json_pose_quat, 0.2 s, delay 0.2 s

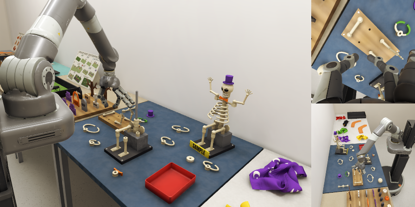R 492 399 131, 1 1 -100, 74 -67 0, 24, tips 0 -25 176, 30 125 157, 0 22 178, -30 125 157. Base. Camera -13 -755 636, 54 76 -37, 82 -56 5
{"arm": {"position": [0.492, 0.399, 0.131], "rotation": [0.003, -0.914, -0.406, -0.009], "gripper": 0.024, "thumb": [0.000, -0.025, 0.176], "index": [0.030, 0.125, 0.157], "middle": [0.000, 0.022, 0.178], "ring": [-0.030, 0.125, 0.157]}, "base": [0.000, 0.000, 0.000]}

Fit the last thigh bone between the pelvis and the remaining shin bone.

{"arm": {"position": [0.502, 0.452, 0.118], "rotation": [-0.002, -0.982, -0.187, -0.020], "index": [0.030, 0.125, 0.156], "ring": [-0.030, 0.124, 0.157]}}
